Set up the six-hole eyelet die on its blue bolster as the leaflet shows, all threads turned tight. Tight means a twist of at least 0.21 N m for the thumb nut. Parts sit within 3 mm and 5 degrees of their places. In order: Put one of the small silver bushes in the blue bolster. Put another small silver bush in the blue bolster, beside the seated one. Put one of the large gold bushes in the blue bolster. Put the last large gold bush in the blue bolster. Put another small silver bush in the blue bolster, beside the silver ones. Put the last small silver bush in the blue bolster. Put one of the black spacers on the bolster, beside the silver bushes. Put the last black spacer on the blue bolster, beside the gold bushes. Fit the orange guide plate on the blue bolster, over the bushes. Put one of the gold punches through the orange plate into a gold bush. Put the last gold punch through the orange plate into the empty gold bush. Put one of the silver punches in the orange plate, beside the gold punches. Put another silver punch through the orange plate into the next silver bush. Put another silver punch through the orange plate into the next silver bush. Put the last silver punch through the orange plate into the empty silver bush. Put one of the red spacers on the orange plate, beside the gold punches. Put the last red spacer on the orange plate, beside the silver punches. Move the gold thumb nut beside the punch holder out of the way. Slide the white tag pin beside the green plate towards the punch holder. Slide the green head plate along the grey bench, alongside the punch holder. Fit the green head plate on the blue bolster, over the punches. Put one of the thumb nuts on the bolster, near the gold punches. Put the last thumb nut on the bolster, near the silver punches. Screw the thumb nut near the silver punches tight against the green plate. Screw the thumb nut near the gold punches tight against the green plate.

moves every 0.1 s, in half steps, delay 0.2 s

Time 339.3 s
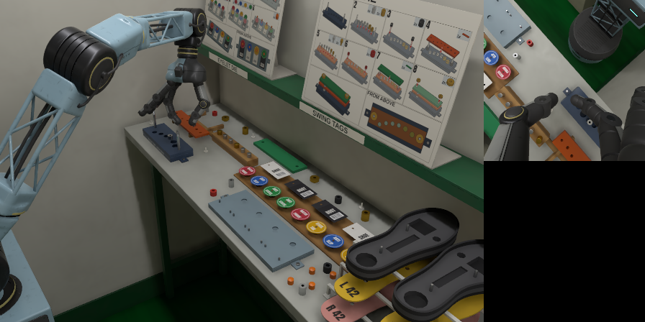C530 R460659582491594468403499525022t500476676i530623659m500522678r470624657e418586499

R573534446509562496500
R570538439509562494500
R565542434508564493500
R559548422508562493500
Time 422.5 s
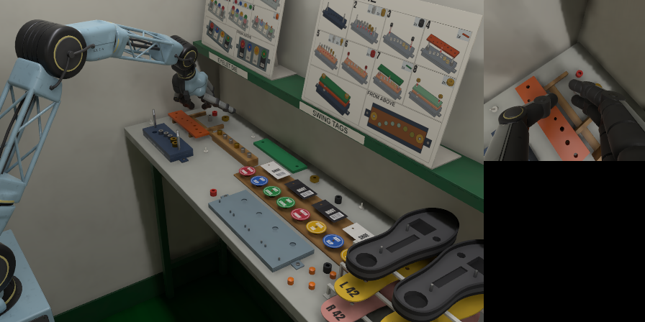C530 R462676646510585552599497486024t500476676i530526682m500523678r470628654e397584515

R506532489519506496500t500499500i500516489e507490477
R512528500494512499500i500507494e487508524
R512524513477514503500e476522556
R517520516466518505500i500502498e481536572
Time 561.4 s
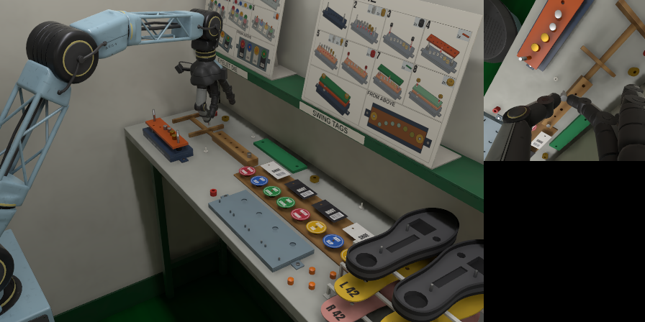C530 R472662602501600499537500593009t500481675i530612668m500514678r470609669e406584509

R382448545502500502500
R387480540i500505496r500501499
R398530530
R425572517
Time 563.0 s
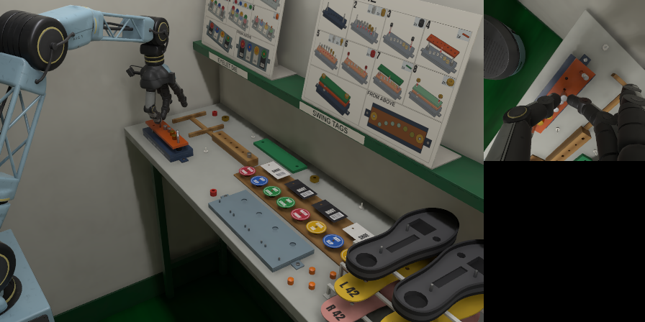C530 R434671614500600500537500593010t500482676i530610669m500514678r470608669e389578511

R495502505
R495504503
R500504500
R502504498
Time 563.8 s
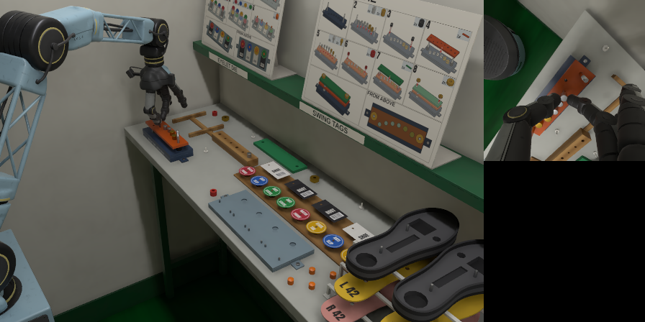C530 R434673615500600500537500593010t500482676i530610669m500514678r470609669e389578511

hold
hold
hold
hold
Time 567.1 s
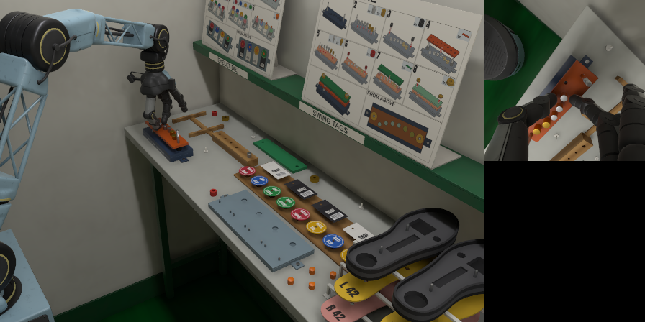C530 R434676615500600500538500593022t500474676i530610669m500519678r470609669e390579512

Rr500511492
Rr500509492
Ri500505496r500507494
R500490498i500505496
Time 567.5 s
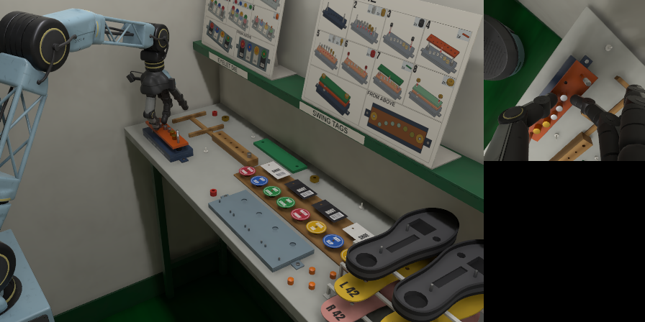C530 R434676615500600500538500593022t500476676i530615665m500521678r470617664e390579512

R500474498i500505496
R508452489i500505495r500501499
R519436475i500505496
R547440459i500504496
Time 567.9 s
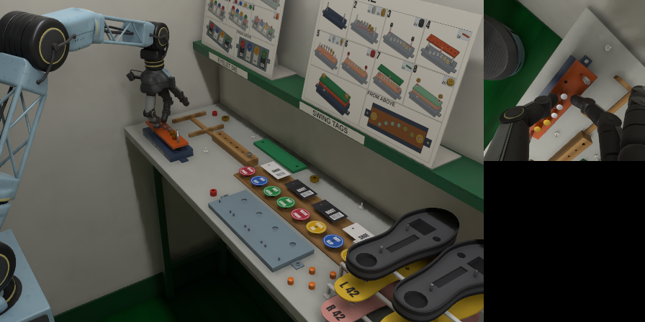C530 R434674615500600500537500593022t500477676i530620661m500521678r470624658e390579511

R578466447
R606496442i500505496
R614518442
R614526444
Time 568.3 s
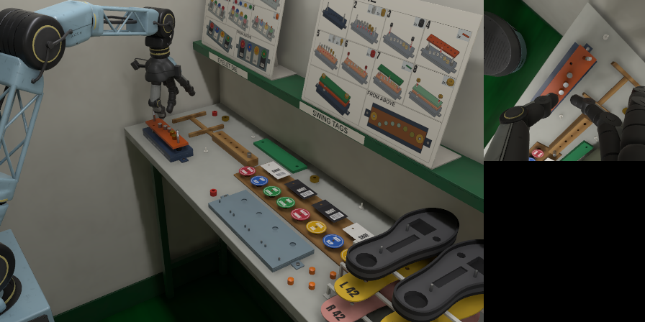C530 R440663609500600500537500593022t500477676i530621660m500521678r470624657e391576506

R613532446i500501499
R616530444
R616532444
R613530446
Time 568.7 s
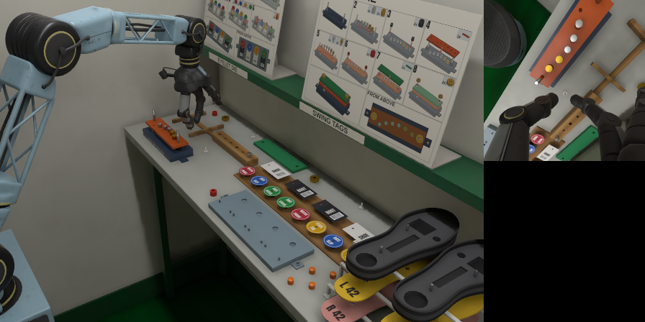C530 R466668596500600500537500593022t500477676i530625656m500521678r470624657e400578504

R611530446
R602528450
R589524453
R567520465
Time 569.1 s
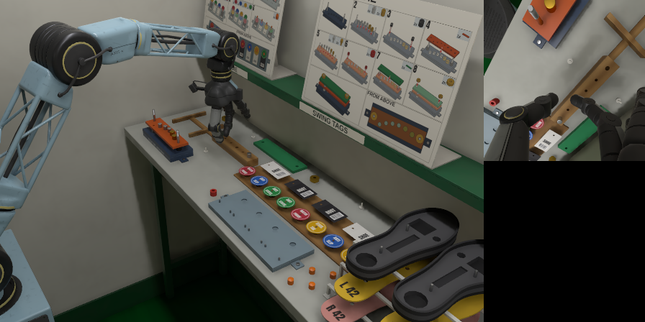C530 R486673586499600500537500593022t500477676i530625657m500521678r470624657e411584503

R547514473
R526508485
R510502492
hold
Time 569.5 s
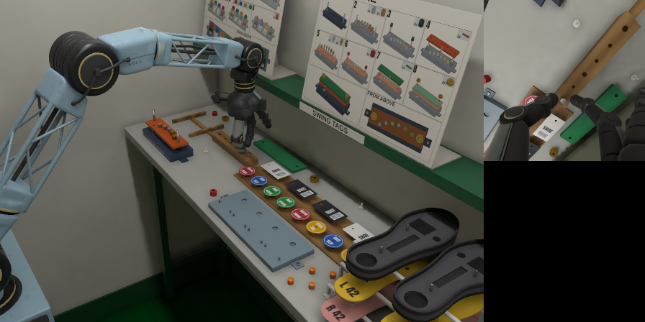C530 R504678577499600500537500593022t500477676i530625657m500521678r470624657e419588502

hold
R500500500
hold
hold
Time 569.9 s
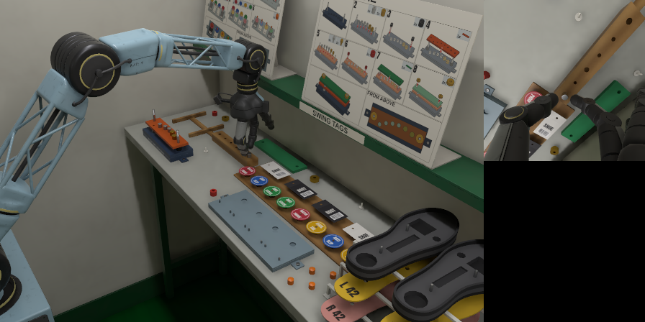C530 R505679576500600500538500593022t500477676i530625657m500521678r470624657e419588501

R508502500
R512506500
R512512500
R504514501
R500514500
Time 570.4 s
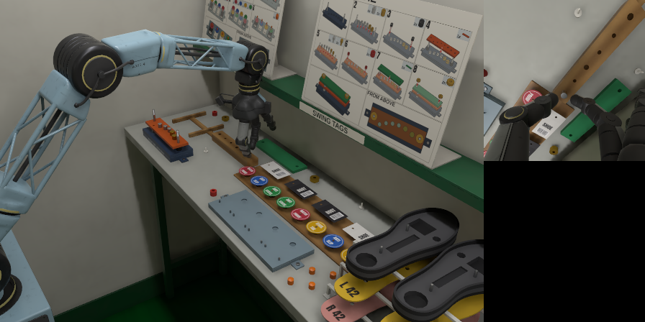C530 R507680576500600500538500593022t500477676i530625657m500521678r470624657e420589502

R500514500
R500510500
R500508500
hold
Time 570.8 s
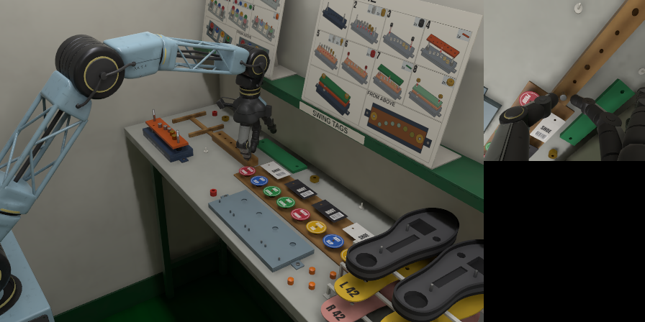C530 R507682576500600500538500593022t500477676i530625657m500521678r470624657e421590502

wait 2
Rt500503500m500496500
Rt500505500m500494500
hold
Rt500505500m500494500
Rt500505500m500494500
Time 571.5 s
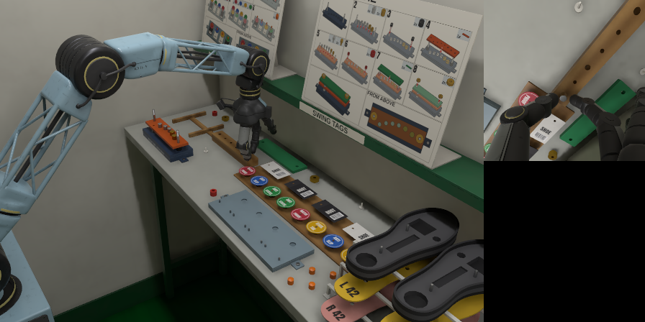C530 R507683576500600500538500593017t500478676i530625657m500519678r470624657e421590502

Rt500505500m500498500
Rt500502499i500499501m500495498r500499501
Rt500504498i500494505m500491496r500493506
R500502500t500505497i500493506m500490495
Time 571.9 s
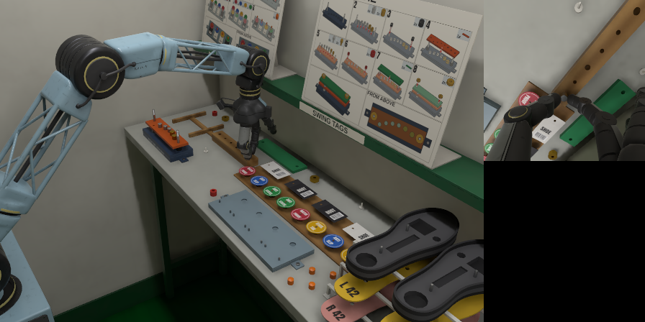C530 R507683576500600500538500593010t500482676i530625657m500515679r470624657e421590502

Rt500506498i500493506m500489496r500492506
Ri500492506m500492497r500492506
Rt500504499i500492506m500495498r500492506
Rt500503499r500492505
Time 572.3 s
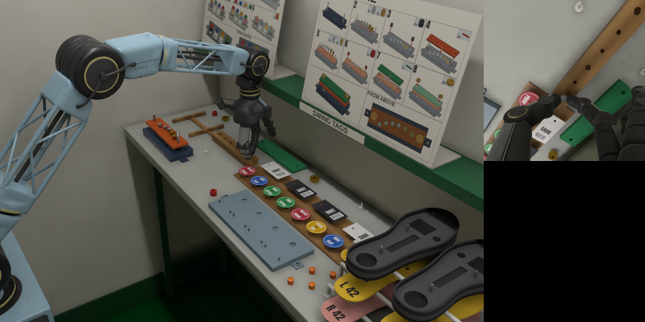C530 R507683576500600500538500593009t500482676i530619662m500514678r470618663e421590502

Ri500496503m500495498r500495503
Ri500498501r500498501
R500500500
R500498500i500501499r500502499
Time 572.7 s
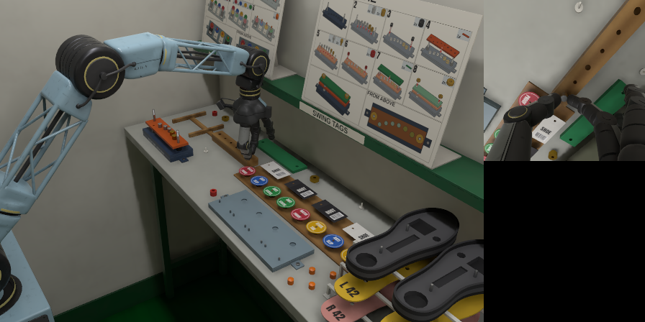C530 R507683576500600500538500593009t500482676i530610669m500514678r470608669e421590502

R500492500i500500499
R500484500
R500474500
R500466500
R495462503
R490464508
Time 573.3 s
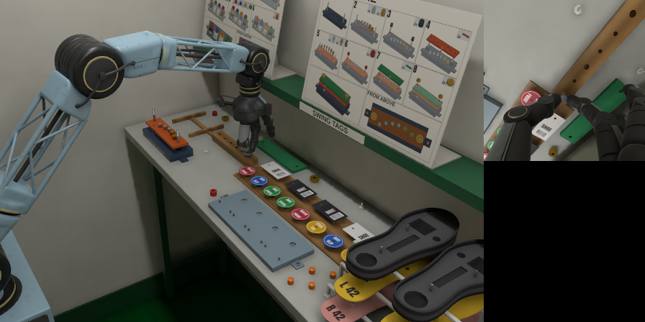C530 R507680576500600500538500593009t500482676i530609668m500514678r470610668e421590502

R475474521498502500500
R457486538498506500500
R431492555500510500500
R409488565500514500500
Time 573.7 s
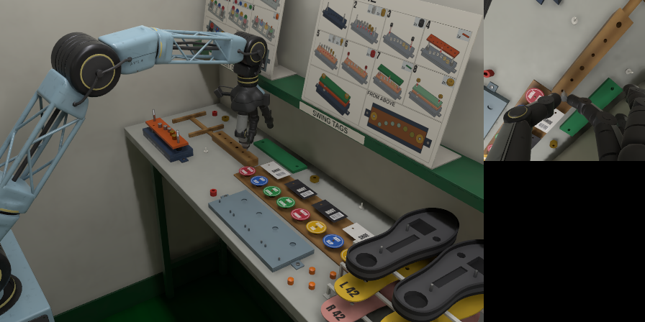C530 R505673578500600500538500593009t500482676i530610668m500514678r470610668e419588502

R393478563500516498500
R385470560500520500500t500505499i500498502m500493498r500498501
R383464553500522500500t500505498i500497502m500492497r500496503
R381462553500524500500t500506498i500495503m500491497r500494503
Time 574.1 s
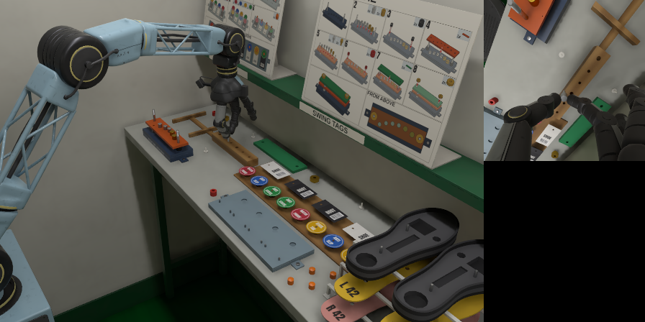C530 R491671589500600500545500589009t500482676i530610668m500514678r470610668e410585506

R379462550500524502500i500493504m500490497r500493504
R379460550502524502500t500506498i500493504r500494503
R382462549502524502500i500494504r500493504
R379462550502522502500i500493504m500490496r500493503
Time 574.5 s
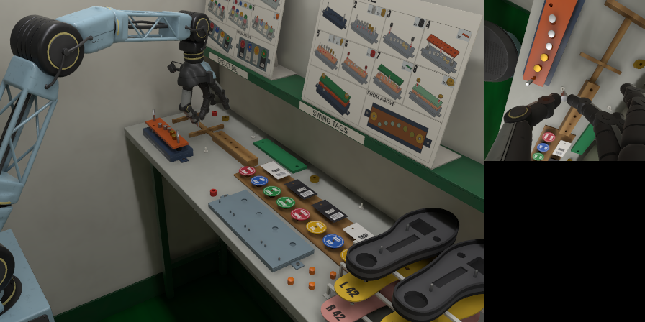C530 R464663601501600499560500580009t500482676i530605671m500514678r470604672e397579508

R383476549500520502500
R390498549500520502500
R414530539500516500500
R458564524500512500500
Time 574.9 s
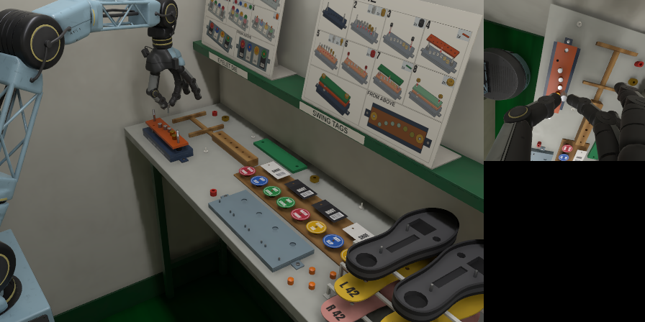C530 R440656611500600500572500569008t500482676i530597675m500514679r470596676e387576509

R492574509
R506560501502504502500
R502532498
R502514498i500498500r500499501
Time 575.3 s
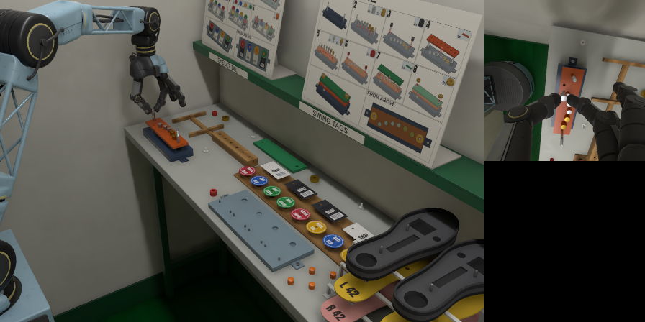C530 R429667617500600499578500562008t500482676i530596676m500514678r470595676e384578513

Rt500505498i500501499m500493497r500502500
Rt500503499i500507497m500495498r500507497
Ri500511495r500510495
Ri500510495r500510494
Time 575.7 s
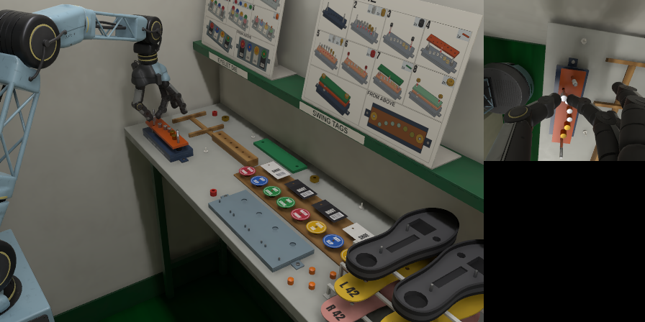C530 R429671617500600500579500561008t500482676i530595676m500514679r470596676e384578513

Ri500507496r500508495
hold
Ri500503498r500503498
hold
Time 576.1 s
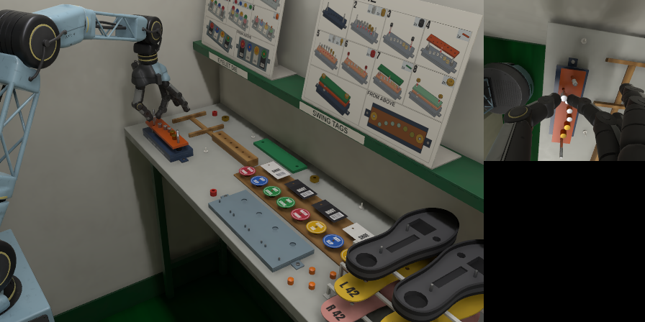C530 R429671617500600500579500561009t500482676i530606671m500514679r470607670e384578513

hold
R495502503
R491504504
R493504503
R500504500
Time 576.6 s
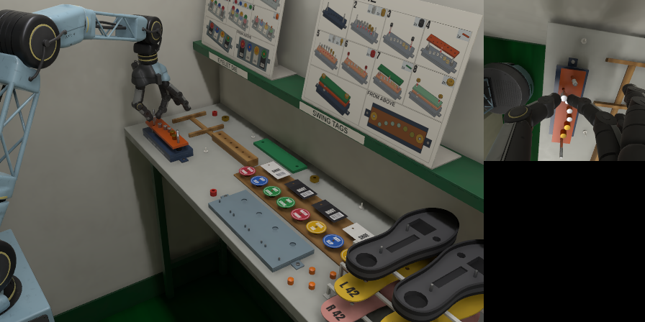C530 R429671617500600500579500561009t500482676i530609669m500514679r470609668e384578513

R502504498
R502504498i500501499r500501500
R500504498
R500504498
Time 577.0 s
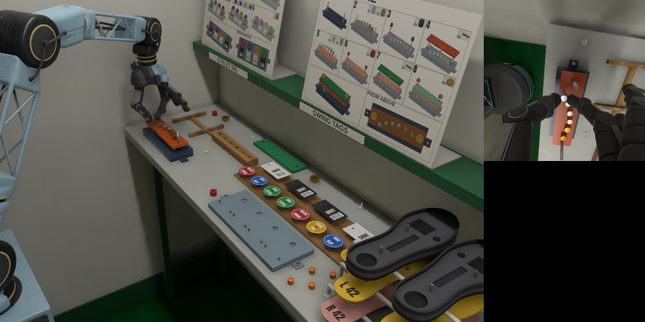C530 R428672618500600500579500561009t500482676i530609669m500514679r470609668e384578514

hold
hold
hold
hold
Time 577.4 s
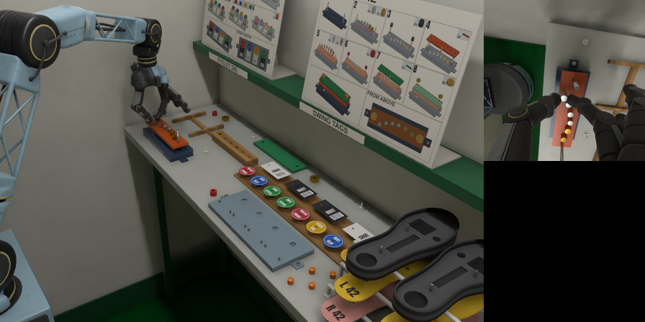C530 R428673617500600500579500561009t500482676i530610668m500514679r470610668e384578514

hold
R500502500
R500506500
R500510500
R500510500
R500508500
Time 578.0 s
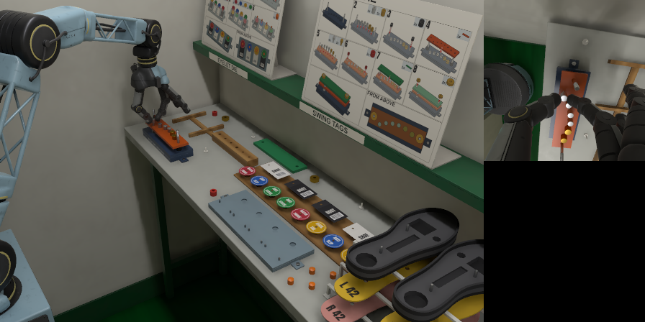C530 R428674618500600500579500561009t500482676i530610668m500514679r470610668e384578514

R500508500
R500506500
R500506500
R500504500
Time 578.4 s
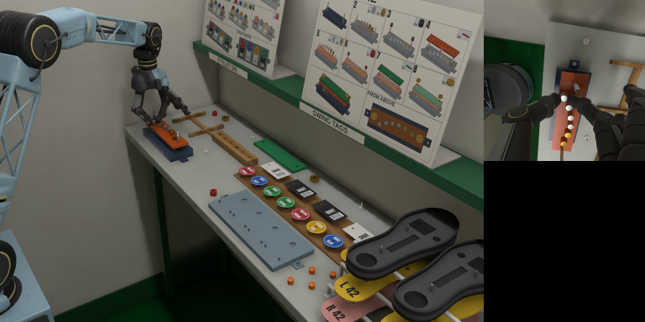C530 R428676618500600500579500561009t500482676i530610668m500514679r470610668e384579514

hold
hold
hold
hold
hold
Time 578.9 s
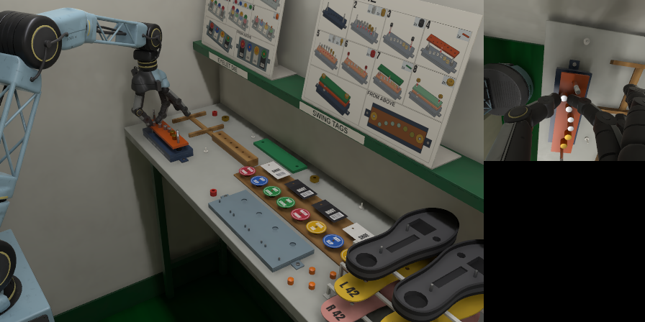C530 R428676618500600500579500561009t500482676i530610668m500514679r470610668e385579514

hold
Rt500502499m500497499
Rt500500499m500499500
Rt500499500m500501500
hold
Rt500499500m500501500
Rt500498500m500501500
Rt500494500i500501499m500505500r500501499
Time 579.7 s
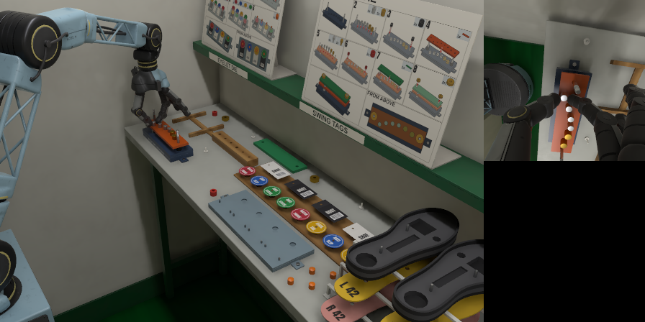C530 R428676618500600500579500561012t500480676i530610668m500516679r470610668e385579514

Rt500495500i500507495m500506499r500507495
Rt500497500i500510493r500511492
Rt500500499i500510493m500502500r500511492
Rt500501500i500508494r500507494
R500498500i500505496r500504496
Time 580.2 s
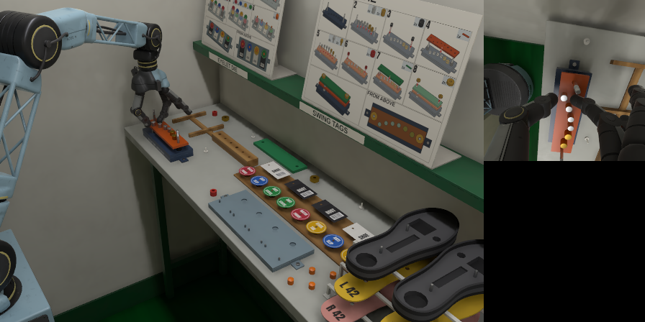C530 R428676618500600500579500561022t500476676i530617663m500521678r470618662e385579514

Ri500503497r500504497
Ri500502498r500505496
hold
Rr500501499
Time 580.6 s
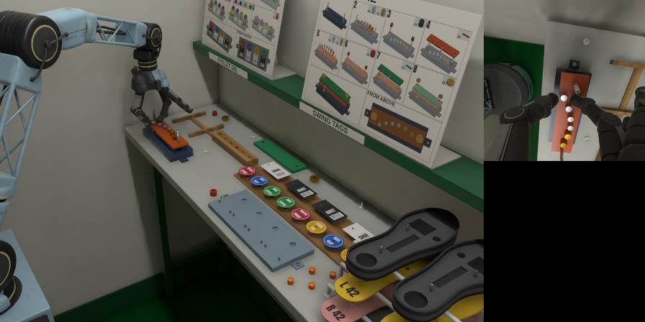C530 R428676618500600500579500561021t500477676i530623658m500521679r470621660e385579514

Rr500500499
R500490498t500497500m500502500
R501474496r500503497
R506456483500496500500r500503497
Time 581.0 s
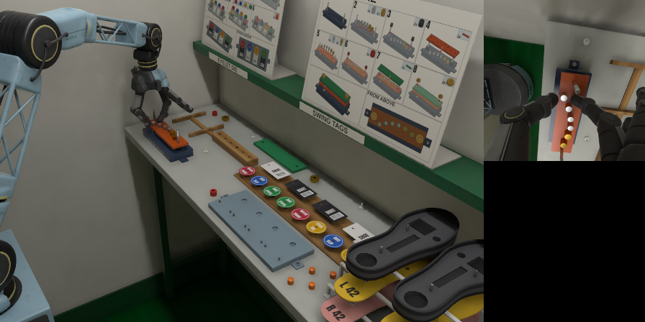C530 R428676618500600500579500561021t500477676i530624657m500521679r470622659e385579514

R516442462498492498500t500499500r500503497
R527432440496486497500r500503497
R534420425496480497500r500503497
R543430413498476500500r500503497
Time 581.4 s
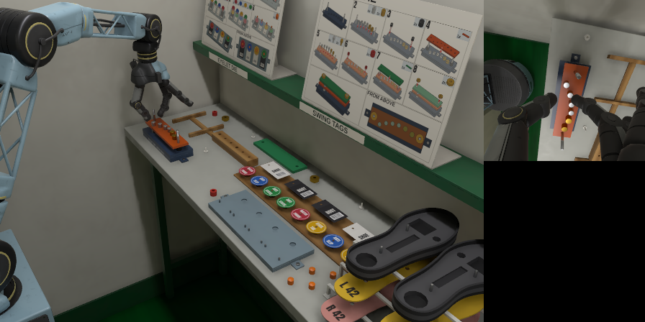C530 R430667613501600500577500564026t500474676i530624657m500523679r470620661e384576510

R555450403498472500500
R568482400498470500500r500503497
R575514403498468500500r500503497
R576536408498466502500r500503497
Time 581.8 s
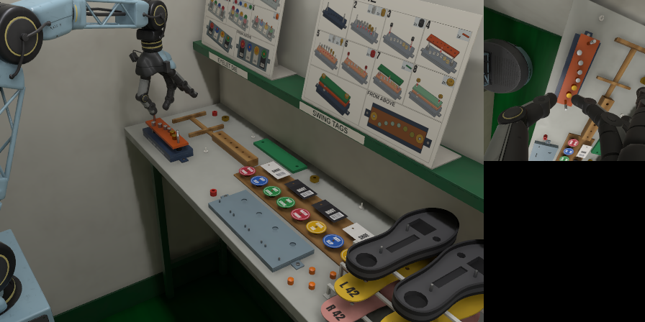C530 R439655595502600499564499577026t500474676i530624657m500523679r470618663e382570497

R578548412498464502500
R578554412500464500500r500505496
R578554412500466500500r500506495
R572554409500468500500
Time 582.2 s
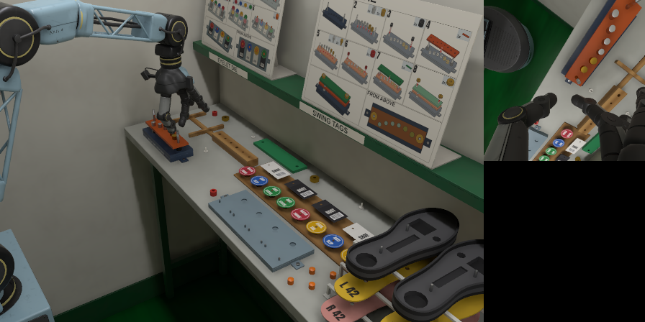C530 R455662576501600499543500590026t500474676i530624657m500523679r470615665e384567488

R568554408500468502500r500505496
R563554403500470502500r500505496
R559552402500474500500r500505496
R548548406500478500500r500503497
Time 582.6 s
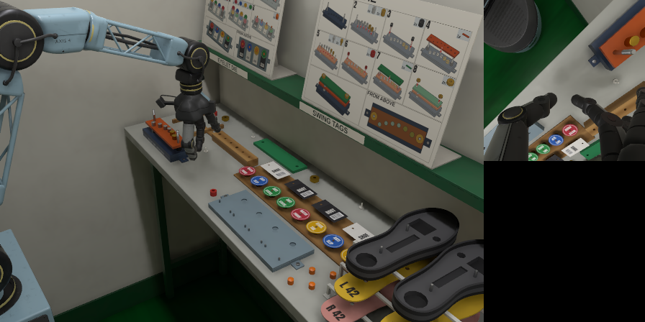C530 R469673557500600500520500598026t500474676i530624657m500523679r470620661e389567483

R538540418498482500500
R528532436498488500500
R518522455
R510512473500498500500
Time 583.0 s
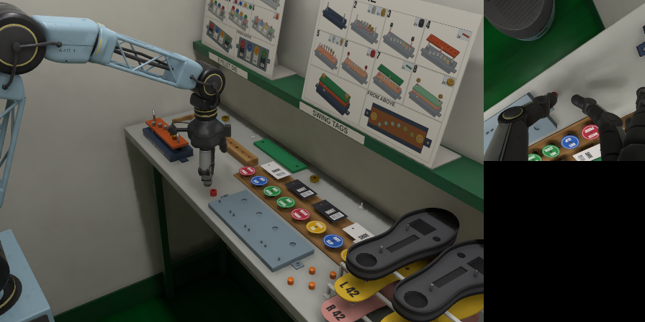C530 R479683539499600500505500600026t500474676i530624657m500523679r470624658e393567478

R504504489
hold
hold
hold
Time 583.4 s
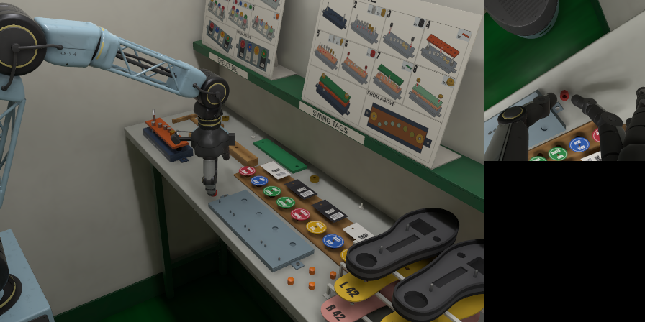C530 R480685535499600500503500600026t500474676i530624657m500523679r470624657e394567476

hold
R504502501
R507506504
R508512502
R504518501
R500518500
R500516500
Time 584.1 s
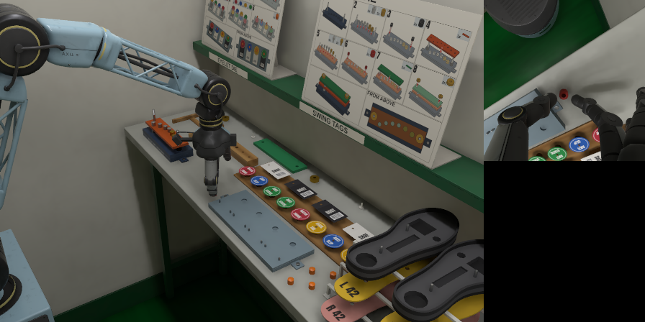C530 R482686535499600500504500600026t500474676i530624657m500523679r470624657e395567477

R500510500
R500506500
Rm500501500
hold
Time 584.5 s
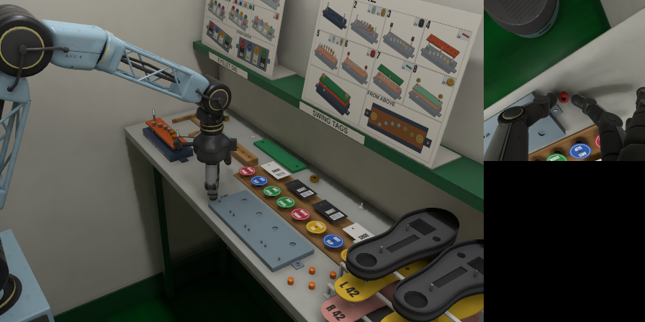C530 R482689535499600500504500600026t500474676i530624657m500523678r470624657e396568478

hold
R500502500t500504500m500496500
R500500500t500505500m500495500
Rt500505500m500494500
Rt500505500m500494500
Rt500505500m500494500
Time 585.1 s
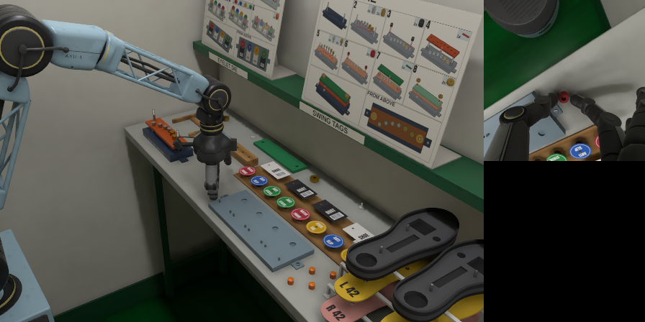C530 R482689535500600500504500600019t500477676i530624657m500520678r470624657e396568478

Rt500501499m500498499
Rt500504498i500497503m500494497r500497503
Rt500505498i500493506m500491496r500493506
Rt500503499m500495498
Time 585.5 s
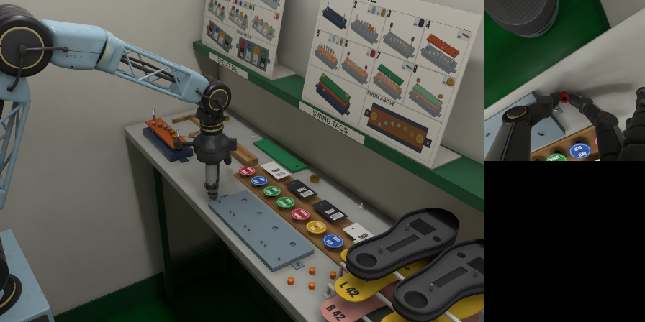C530 R482689535500600500504500600015t500479676i530624657m500518679r470624657e396568478

Rt500502499i500492506m500496499r500493506
Ri500492506r500494504
Ri500493505r500496503
hold
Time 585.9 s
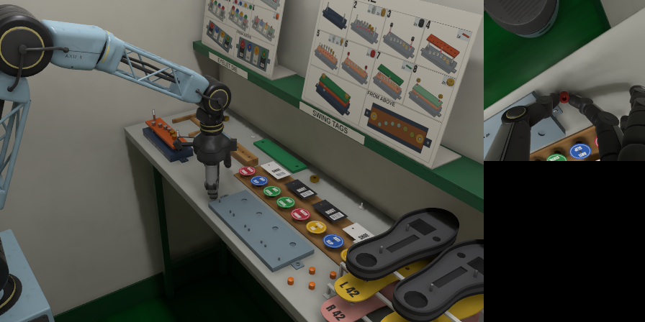C530 R482689535500600500504500600015t500479676i530616664m500517678r470617663e396568478

Rr500497502
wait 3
R500498500
hold
hold
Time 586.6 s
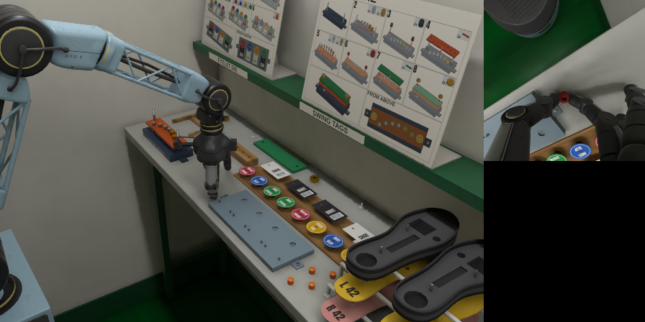C530 R482689535500600500504500600015t500479676i530611668m500517678r470611668e396568478

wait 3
R500498500
R500494500
R500492500
R500490500
R497484505
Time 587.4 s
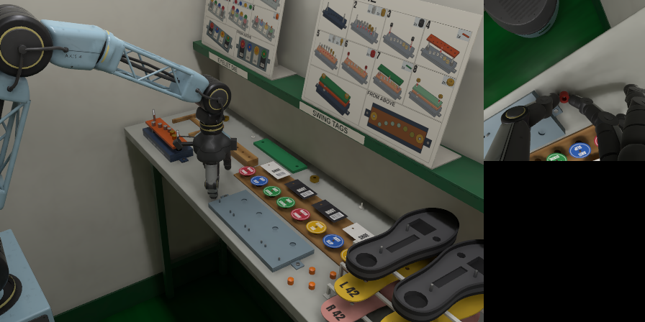C530 R482689535500600500504500600015t500479676i530611668m500517678r470611668e396568478

R491478514500502500500
R479470530500506500500
R468462546500512500500
R455448568500522500500
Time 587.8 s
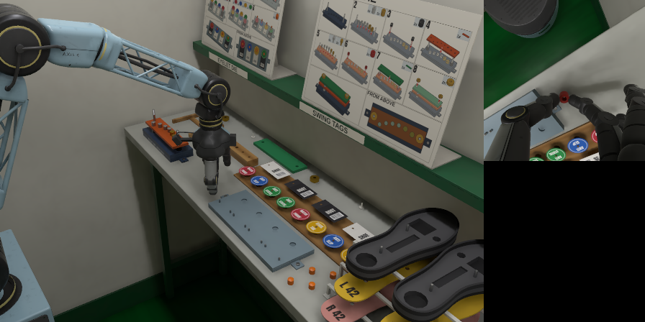C530 R481686536500600500504500600015t500479676i530611668m500517678r470611668e395567477

R448440585500530500500
R444442601500536500500t500503499i500498501m500494498r500498501
R447448609500538500500t500504499i500496502r500496502
R449456616500538500500i500494504m500493497r500495503
